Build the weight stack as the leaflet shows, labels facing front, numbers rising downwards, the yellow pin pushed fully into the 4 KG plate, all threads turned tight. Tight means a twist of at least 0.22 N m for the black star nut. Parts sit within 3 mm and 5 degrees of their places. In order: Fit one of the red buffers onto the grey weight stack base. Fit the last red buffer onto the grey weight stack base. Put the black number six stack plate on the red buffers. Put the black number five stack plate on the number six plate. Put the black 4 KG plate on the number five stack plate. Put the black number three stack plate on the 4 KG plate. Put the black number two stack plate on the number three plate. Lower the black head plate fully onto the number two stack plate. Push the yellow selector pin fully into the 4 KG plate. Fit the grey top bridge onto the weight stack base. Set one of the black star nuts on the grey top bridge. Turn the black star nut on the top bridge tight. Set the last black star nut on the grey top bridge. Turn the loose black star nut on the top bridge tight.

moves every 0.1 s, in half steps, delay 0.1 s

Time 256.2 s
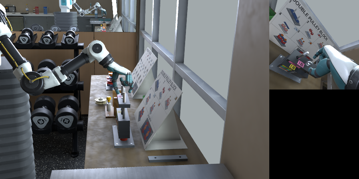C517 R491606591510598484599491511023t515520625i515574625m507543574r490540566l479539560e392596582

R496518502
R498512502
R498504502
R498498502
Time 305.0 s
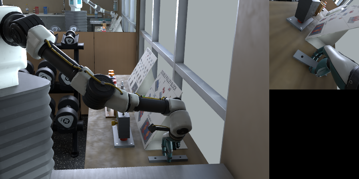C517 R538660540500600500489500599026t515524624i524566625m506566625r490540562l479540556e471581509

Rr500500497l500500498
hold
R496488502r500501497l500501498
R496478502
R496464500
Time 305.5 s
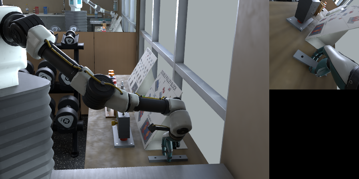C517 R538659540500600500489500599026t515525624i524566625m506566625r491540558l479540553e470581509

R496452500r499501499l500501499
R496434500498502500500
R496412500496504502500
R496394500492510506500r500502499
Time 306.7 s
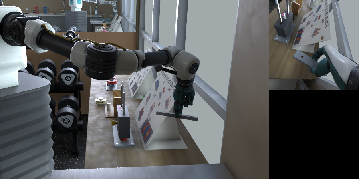C517 R546608538490597479525523594026t515525624i524566625m506566625r490543556l478542551e475549489

R522392516486536488500
R509400538488536486500
R495416564494536482500
R482438590502536480500
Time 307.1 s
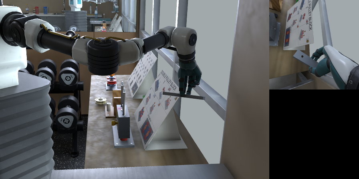C517 R550589542492596473549528583026t515525624i524566625m506566625r490543556l478542551e477546491

R474458602510534480500
R470476603516532484500
R470486597520530486500
R472488583522526488500
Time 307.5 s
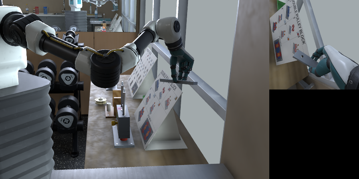C517 R546582561498598481569515571026t515525624i524566625m506566625r490543556l478542551e478557498

R477490566520522490500
R483490542516514494500
hold
hold
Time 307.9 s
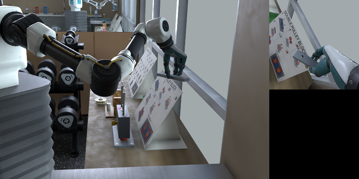C517 R542581573502600493578503562026t515525624i524566625m506566625r490543556l478542551e477567504

hold
hold
hold
R498498502
Rt504525492i498486496m500489495
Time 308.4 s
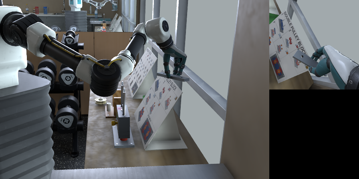C517 R542581573502600494578503562026t515525624i524566625m506566625r490543556l478542551e477567504

hold
hold
hold
B502507495
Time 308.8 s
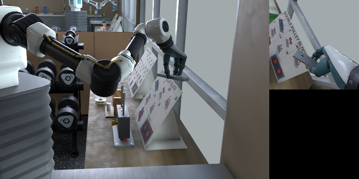C517 R542581573502600494578503562026t516525624i523566626m506566625r490543556l478542551e477567504

B506519487
B512532477
B516544469
B520553462
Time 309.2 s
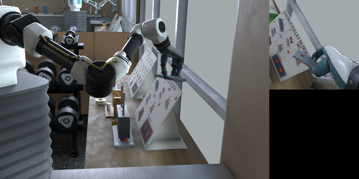C517 R538581571501600494581502559026t516525624i523566626m506566625r490543556l478542551e471567507

Rt502524493 B522559458
B523561456
B522559457
B521554460
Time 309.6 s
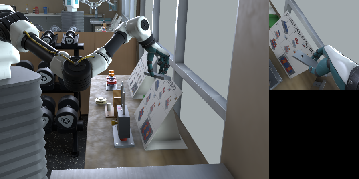C517 R525581575501600493587502549026t516524624i523566626m506566625r490543556l478542551e452567517

B517546467
B513536475
B508522484
B503511492
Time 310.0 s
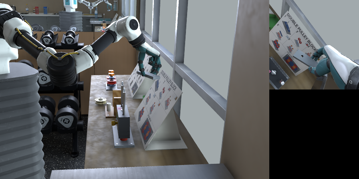C517 R517581578500600493591503541026t516524624i523566626m506566625r490543556l478542551e437567527

Rt501525492m500490496 B501510492
B501520486
B503535475
B504548466
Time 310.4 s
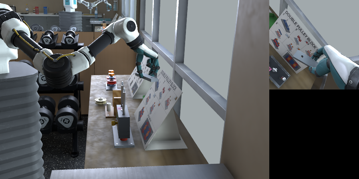C517 R514583575499600494593503538026t515525624i523566626m507566625r490543556l478542551e431567529

B506558459
R494490514498500500500 B507563456
B507564455
R508504492 B506561457
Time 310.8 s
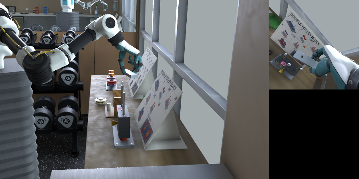C517 R495580580499600493596502527026t515525624i523566626m507566625r490543556l478542551e412568541

B506554461
B505545468
B503532477
B501518487
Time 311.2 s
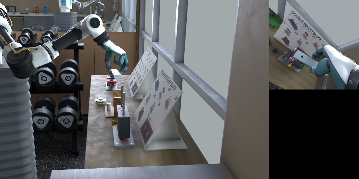C517 R481581582498600493599503517026t515525624i523566626m507566625r490543556l478542551e392567553

hold
hold
hold
hold
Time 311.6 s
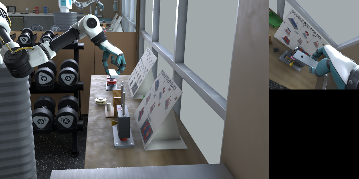C517 R480582581498600494599503515026t515525624i523566626m507566625r490543556l478542551e388567556

hold
hold
Rt504525493
hold
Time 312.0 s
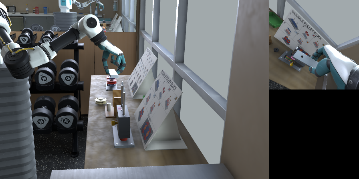C517 R479581583498600493599503515026t515525624i523566626m507566625r490543556l478542551e389568556

hold
R490508504502502500500
R480520512502504500500
R472540519506504500500
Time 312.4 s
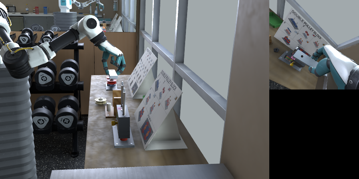C517 R479583582498600494599503514026t516525625i523566626m507566625r490543556l478542551e388567555

R476550524508504498500
R494544520508504496500
R514526512508502494500
R518510506
